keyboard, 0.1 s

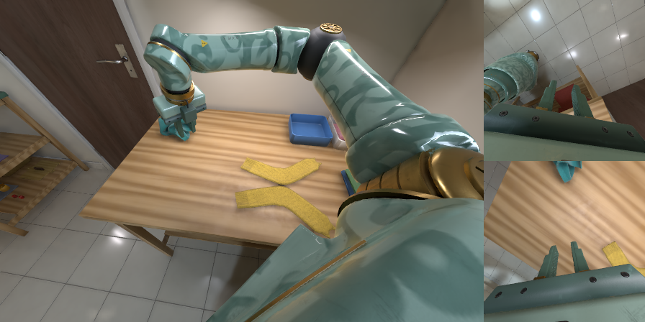R -163 297 382, -16 97 20, 77 0 64, 26. L -485 318 -37, 0 100 2, -65 -1 76, 30. Base. Head -40 49. Camera 509, 0 75 66, 100 0 0

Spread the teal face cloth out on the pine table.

B 4 7 -0.9
